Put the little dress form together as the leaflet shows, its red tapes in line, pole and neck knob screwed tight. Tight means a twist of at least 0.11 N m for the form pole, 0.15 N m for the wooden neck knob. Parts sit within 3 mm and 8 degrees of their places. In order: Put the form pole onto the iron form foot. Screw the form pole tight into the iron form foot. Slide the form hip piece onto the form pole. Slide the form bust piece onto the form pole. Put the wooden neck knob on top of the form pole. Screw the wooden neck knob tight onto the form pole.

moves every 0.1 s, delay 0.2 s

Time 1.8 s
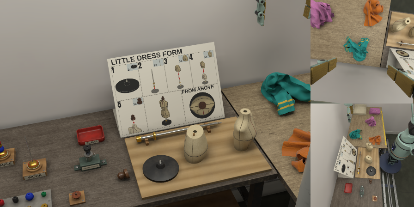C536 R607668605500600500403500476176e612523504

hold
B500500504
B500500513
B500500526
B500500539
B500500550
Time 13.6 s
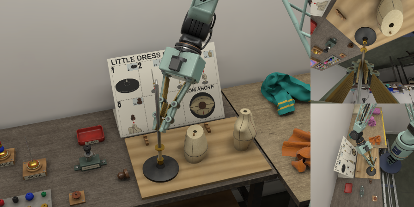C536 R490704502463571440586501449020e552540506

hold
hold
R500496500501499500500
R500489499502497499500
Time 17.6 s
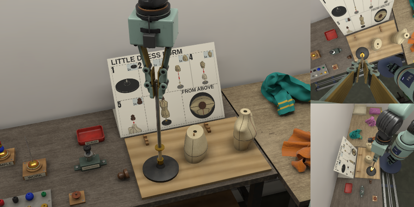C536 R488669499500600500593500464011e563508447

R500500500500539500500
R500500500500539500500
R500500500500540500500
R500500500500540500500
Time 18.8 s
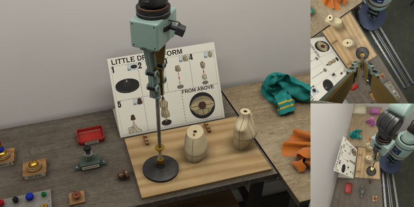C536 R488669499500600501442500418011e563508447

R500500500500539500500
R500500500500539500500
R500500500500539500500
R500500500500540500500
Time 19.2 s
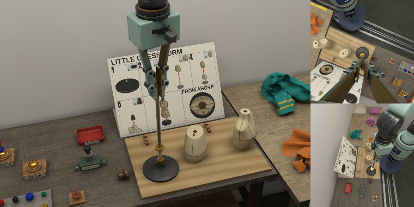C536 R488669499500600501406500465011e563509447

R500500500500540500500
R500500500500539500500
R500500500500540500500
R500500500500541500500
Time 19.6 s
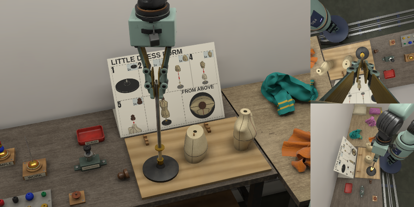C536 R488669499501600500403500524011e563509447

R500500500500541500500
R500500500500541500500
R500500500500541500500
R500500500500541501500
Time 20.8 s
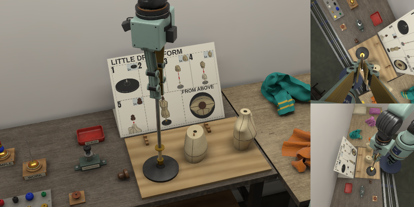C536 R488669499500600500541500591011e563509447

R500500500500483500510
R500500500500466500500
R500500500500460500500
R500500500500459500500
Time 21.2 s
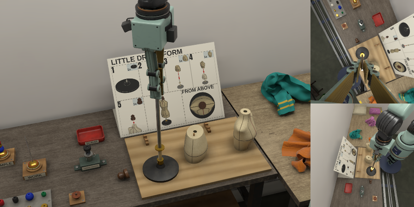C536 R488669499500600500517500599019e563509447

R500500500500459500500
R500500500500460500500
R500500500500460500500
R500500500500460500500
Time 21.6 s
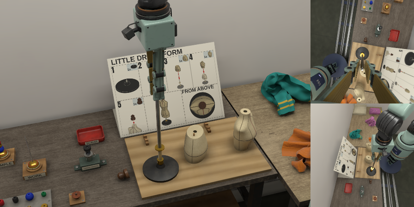C536 R488669499500600500456500590021e563509447

R500500500500459500500
R500500500500459500500
R500500500500460500500
R500500500500460500500
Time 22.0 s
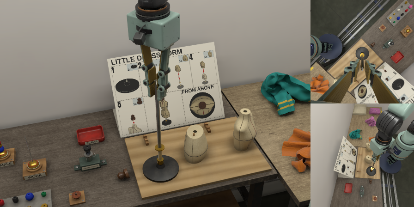C536 R488669499500600500412500548021e563509447

R500500500500460500500
R500500500500460500500
R500500500500460500500
R500500500500460500500
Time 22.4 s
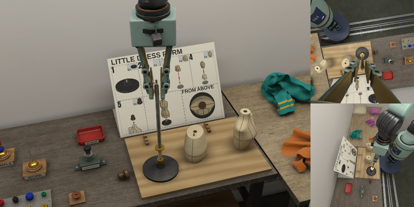C536 R488669499500600500401500488021e563509447

R500500500500460500500
R500500500500460500500
R500500500500460500500
R500500500501460500500
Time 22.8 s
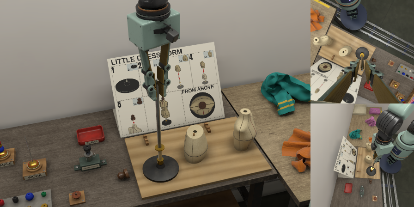C536 R488669498500600500426500433021e563509447

R500500501501460500500
R500500500500460500500
R500500500500459500500
R500500500500460500500
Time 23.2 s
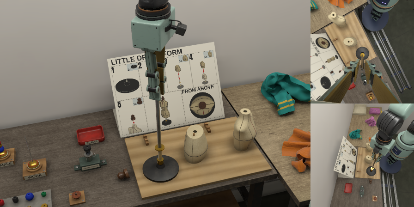C536 R488669499500600500479500402021e563508447

R500500500500460500500
R500501501500460500500
R500500500500460500500
R500500500500460500500
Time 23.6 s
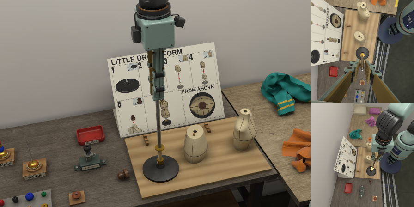C536 R488669499499600500539500408021e563509447

R500500500500460500500
R500500500500460500500
R500500500501460500500
R500500500501460500500
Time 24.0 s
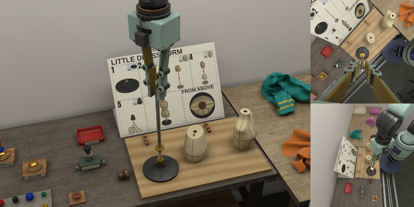C536 R488669499500600499585500448021e563509447

R500500500500460500500
R500500500500459500500
R500500500500470500479
R500500500500501500500
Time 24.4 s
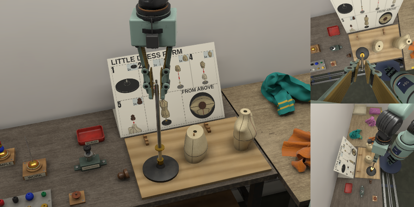C536 R488669499500600500599500513021e563509447

R500500500500529500500
R500500500500540500500
R500500500500541500500
R500500500500541500500
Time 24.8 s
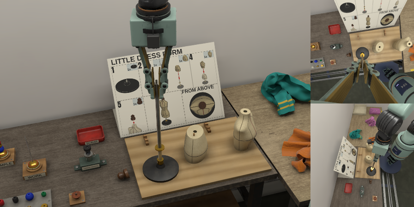C536 R488669499500600500598500481011e563509447

R500500500500540500500
R500500500500540500500
R500500500500540500500
R500500500500540500500
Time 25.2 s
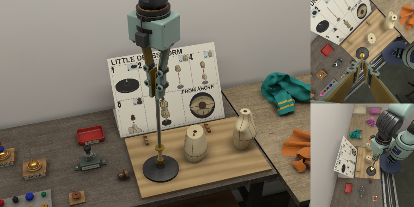C536 R488669499500600500569500427011e563509447

R500500500500541500500
R500500500500541500500
R500500500500540500500
R500500500500540501500
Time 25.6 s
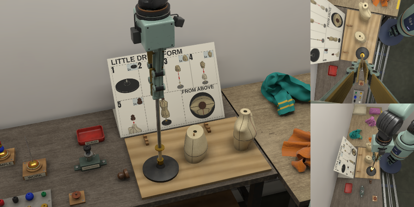C536 R488669499500600500513500401011e563509447

R500500500500540501500
R500500500500540500500
R500500500500540500500
R500500500500540500500
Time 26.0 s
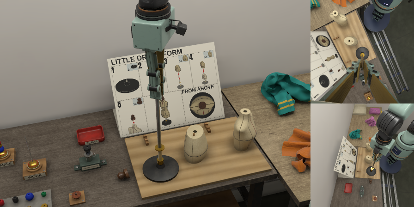C536 R488669499500600500454500411011e563508447

R500500500500540500500
R500500501500540500500
R500500500500541500500
R500500500500541500500
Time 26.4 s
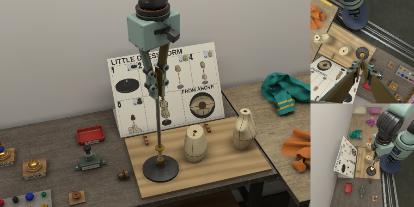C536 R488669499500600501411500454011e563509447

R500500500500540500500
R500500500500540500500
R500500500500540500500
R500500500500540500500
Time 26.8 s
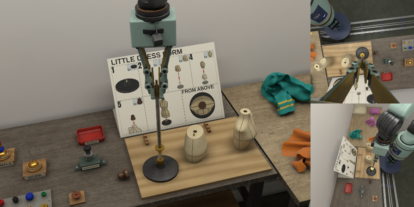C536 R488669499500600500401500515011e563509447

R500500500500540500500
R500500500500541500500
R500500500500541500500
R500500500500540500500
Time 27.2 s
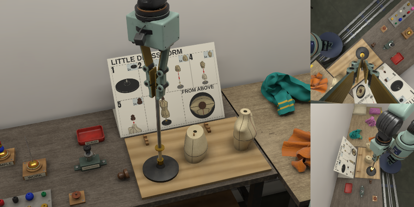C536 R488669499501600500428500569011e562509447

R500500500500540501500
R500500500500540501500
R500500500500540500500
R500500500500540500500
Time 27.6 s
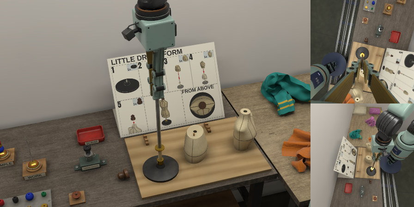C536 R488669499500600500481500598011e563509447

R500500500500541500500
R500500500500533500500
R500500500500516500500
hold
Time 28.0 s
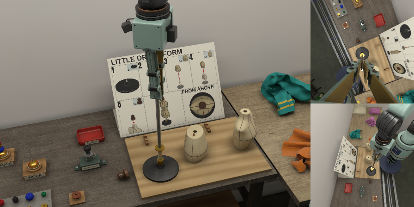C536 R488669499500600500538500593011e563509447

hold
R500500500500483500511
R500500500500466500500
R500500500500459500500
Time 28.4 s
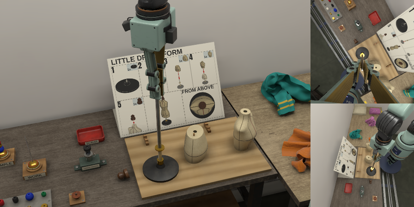C536 R488669499500600500532500595011e563509447

R500500500500459500500
R500500500500460500500
R500500500500460500500
R500500500500459500500
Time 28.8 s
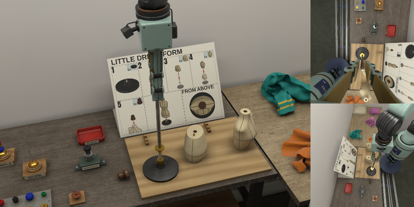C536 R488669499500600500471500596022e563509447

R500500500500460500500
R500500500500460500500
R500500500500460500500
R500500500500460500500
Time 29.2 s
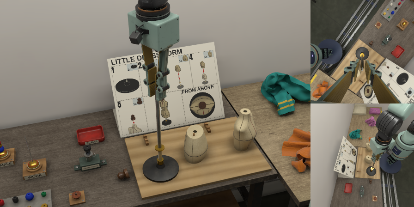C536 R488669499500600500421500561022e563509447

R500500500500460500500
R500500500500460500500
R500500500500460500500
R500500500500460500500
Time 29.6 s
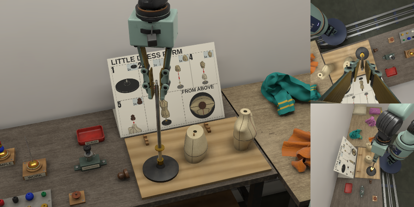C536 R488669499500600500400500504022e563509447

R500500500500460500500
R500500500500460500500
R500500500501459500500
R500500500501460500500
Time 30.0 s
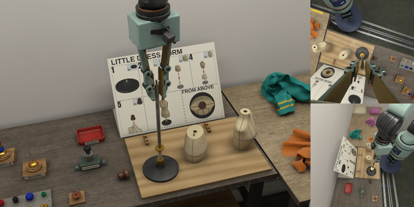C536 R488669498500600500416500445022e563509447

R500500500500460500500
R500501501500460500500
R500500500500460500500
R500500500500459500500
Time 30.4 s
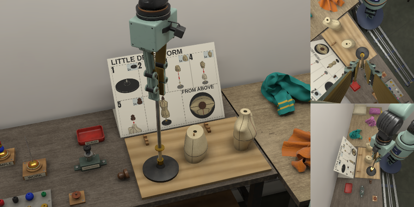C536 R488669499500600500464500407022e563509447

R500500500500459500500
R500500500500460500500
R500500500500460500500
R500500501500460500500
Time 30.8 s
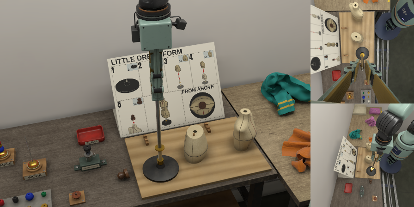C536 R488669498499600500525500403022e563509447

R500500500500460500500
R500500500501460500500
R500500500501460500500
R500500500500460500500
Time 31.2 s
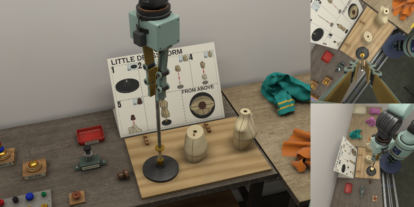C536 R488669499499600500576500435022e563509447

R500500500500460500500
R500500500500460500500
R500500500500460500500
R500500500500470500478
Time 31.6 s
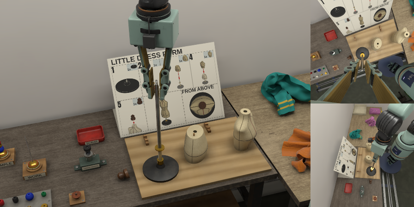C536 R488669499500600500600500491022e563509447

R500500500500501500500
R500500500500529500500
R500500500500540500500
R500500500500541500500
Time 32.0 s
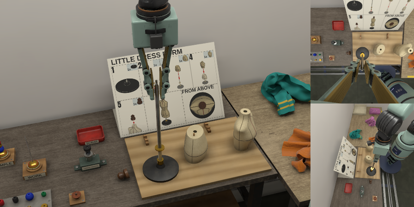C536 R488669499500600500600500496011e563509447

R500500500500540500500
R500500500500540500500
R500500500500541500500
R500500500500541500500
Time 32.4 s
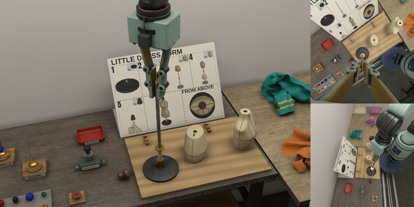C536 R488669499500600500579500439011e563509447

R500500500500540500500
R500500500500540500500
R500500500500540500500
R500500500500540500500
